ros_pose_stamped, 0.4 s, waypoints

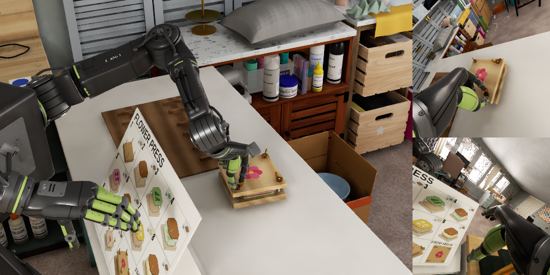R 450 -118 267, 36 22 -91, 78 46 42, 96, tips 15 -12 123, 21 106 124, 4 107 125, -13 107 122, -28 105 102. L 499 326 74, 0 0 -100, -6 -100 0, 5, tips 16 -32 125, 21 -61 126, 7 -44 75, -10 -40 66, -22 -39 60. Base. Camera 918 -630 870, -39 75 -54, 90 44 -4
right_pose: {position: {x: 0.4505, y: -0.1180, z: 0.2666}, orientation: {x: 0.484, y: 0.848, z: 0.188, w: 0.107}}
right_gripper: {position: 0.0960}
right_thumb: {thumb_x: 0.0150, thumb_y: -0.0124, thumb_z: 0.1228}
right_index: {index_x: 0.0212, index_y: 0.1059, index_z: 0.1241}
right_middle: {middle_x: 0.0041, middle_y: 0.1066, middle_z: 0.1252}
right_ring: {ring_x: -0.0127, ring_y: 0.1067, ring_z: 0.1217}
right_little: {little_x: -0.0280, little_y: 0.1047, little_z: 0.1019}
left_pose: {position: {x: 0.4987, y: 0.3255, z: 0.0738}, orientation: {x: -1.000, y: 0.030, z: -0.002, w: 0.001}}
left_gripper: {position: 0.0053}
left_thumb: {thumb_x: 0.0162, thumb_y: -0.0322, thumb_z: 0.1247}
left_index: {index_x: 0.0209, index_y: -0.0613, index_z: 0.1258}
left_middle: {middle_x: 0.0065, middle_y: -0.0437, middle_z: 0.0747}
left_ring: {ring_x: -0.0099, ring_y: -0.0401, ring_z: 0.0660}
left_little: {little_x: -0.0216, little_y: -0.0393, little_z: 0.0600}
base: {forward: 0.0000, left: 0.0000, turn_left: 0.000}

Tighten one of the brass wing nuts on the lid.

right_pose: {position: {x: 0.4507, y: -0.1177, z: 0.2666}, orientation: {x: 0.484, y: 0.848, z: 0.188, w: 0.107}}
right_thumb: {thumb_x: 0.0143, thumb_y: -0.0122, thumb_z: 0.1233}
right_index: {index_x: 0.0212, index_y: 0.1060, index_z: 0.1244}
right_middle: {middle_x: 0.0041, middle_y: 0.1064, middle_z: 0.1252}
right_ring: {ring_x: -0.0130, ring_y: 0.1066, ring_z: 0.1218}
right_little: {little_x: -0.0287, little_y: 0.1051, little_z: 0.1019}
left_pose: {position: {x: 0.4983, y: 0.3260, z: 0.0708}, orientation: {x: -0.965, y: 0.264, z: -0.001, w: 0.000}}
left_gripper: {position: 0.0035}
left_thumb: {thumb_x: 0.0145, thumb_y: -0.0332, thumb_z: 0.1237}
left_index: {index_x: 0.0208, index_y: -0.0591, index_z: 0.1244}
left_middle: {middle_x: 0.0065, middle_y: -0.0437, middle_z: 0.0748}
left_ring: {ring_x: -0.0102, ring_y: -0.0401, ring_z: 0.0662}
left_little: {little_x: -0.0215, little_y: -0.0393, little_z: 0.0601}
